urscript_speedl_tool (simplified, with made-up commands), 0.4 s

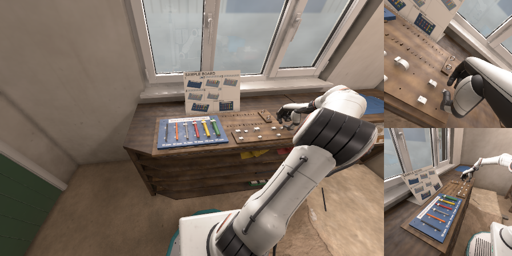R 556 518 593, 0 100 -1, -13 1 99, 7, tips 24 46 155, 25 87 157, 9 62 105, -14 57 94, -30 55 84. Base. Head -7 42. Camera 578, 0 67 74, 100 0 0

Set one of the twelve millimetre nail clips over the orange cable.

speedl(in_tool([0.000, 0.000, 0.045, 0.00, 0.00, 0.00]), a=5)
rq_move(243)
set_thumb([0.000, 0.000, 0.000])
set_index([0.000, 0.000, 0.000])
set_middle([0.000, 0.000, 0.000])
set_ring([0.000, 0.000, 0.000])
set_little([0.000, 0.000, 0.000])
set_base([0.000, 0.000, 0.000])
set_head([0.00, 0.00])
